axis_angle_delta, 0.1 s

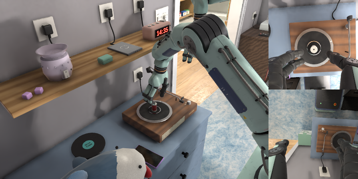R 624 -249 342, 0 0 -100, 0 100 0, 152, tips 0 -92 177, 15 90 178, -15 90 178. L 686 23 165, 17 0 -99, 0 -100 0, 69, tips 0 54 177, 15 -38 168, -15 -38 168. Camera 94 720 802, 62 -57 -53, -71 -70 -7

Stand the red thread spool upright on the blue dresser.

right position: 0.0 0.0 0.0; rotation: 0.25 0.97 0.06 0.1
left position: 1.2 -0.6 -1.2; rotation: -0.47 -0.88 -0.03 0.5; gripper: 5.6; thumb: 0.0 -1.0 -0.7; index: 0.0 0.3 -0.8; middle: 0.0 0.3 -0.8
